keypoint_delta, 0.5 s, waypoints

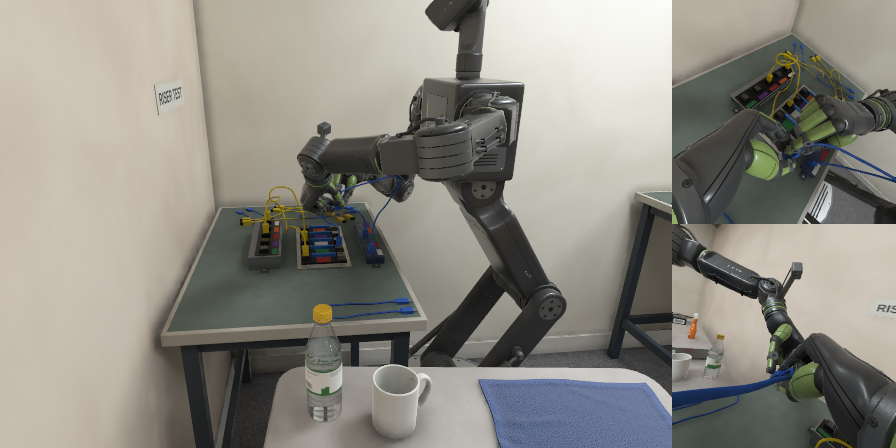R 2 355 1101, -18 64 -75, -58 -68 -45, 0, tips 15 37 124, 16 56 126, 6 44 65, -10 41 58, -22 41 52. L -7 355 1087, 60 65 48, 79 -38 -48, 15, tips 14 -30 125, 25 -59 126, 6 -61 125, -10 -43 56, -22 -42 51. Base. Camera 553, 0 35 94, 100 1 0

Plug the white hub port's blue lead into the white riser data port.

R500500500t501511496i502487496m500501497r500501498l500500499 L500500500511494492489505506t501505499i499490500m500492500r500502507l500502504 B500500500
